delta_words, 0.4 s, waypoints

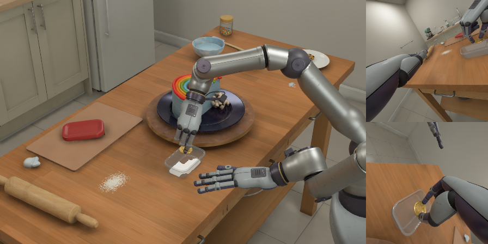R 6 1003 1397, -26 97 1, -18 -4 -98, 8, tips 16 25 137, 24 64 138, 6 33 88, -11 28 78. L 142 986 1127, -35 93 13, 93 36 -1, 34, tips 61 -114 82, 33 -159 106, 6 -171 110, -22 -160 106. Camera 1985, 0 55 84, 100 0 0

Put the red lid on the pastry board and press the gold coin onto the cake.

R right 18 up 13 away 20 tipaway 13 ccw 7 tipleft 2 close 1t500501500i500499500m500500500 L right 0 open 1t499500500i500500500m500500500r500500500
